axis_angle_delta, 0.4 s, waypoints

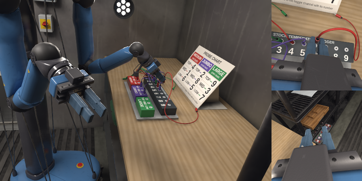R 523 -353 309, 89 -28 -37, -30 -95 0, 27. L 509 330 150, 58 42 -70, 56 -83 -4, 10. Base. Camera 752 -704 581, -32 84 -44, 91 40 10

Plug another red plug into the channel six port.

right position: 0.0 0.0 0.0
left position: 0.0 -0.1 -3.1; rotation: -0.57 -0.72 0.39 2.2; gripper: 0.0
base: 0.0 0.0 0.0
